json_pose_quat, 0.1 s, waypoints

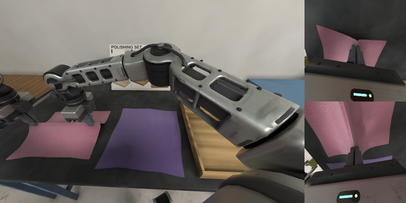R 479 88 57, 3 -1 -100, 91 -42 3, 2. L 579 307 57, 3 -1 -100, 91 -42 3, 2. Base. Head -24 39. Camera 118 -35 398, 71 -32 -63, -41 -91 0
{"right": {"position": [0.479, 0.088, 0.057], "rotation": [0.013, 0.843, 0.538, 0.011], "gripper": 0.002}, "left": {"position": [0.579, 0.307, 0.057], "rotation": [0.014, 0.842, 0.540, 0.010], "gripper": 0.002}, "base": [0.000, 0.000, 0.000], "head": [-0.425, 0.682]}

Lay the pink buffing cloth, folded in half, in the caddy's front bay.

{"right": {"position": [0.478, 0.088, 0.124], "rotation": [0.052, 0.841, 0.537, 0.032], "gripper": 0.000}, "left": {"position": [0.578, 0.308, 0.123], "rotation": [0.051, 0.840, 0.539, 0.033], "gripper": 0.000}, "head": [-0.423, 0.681]}
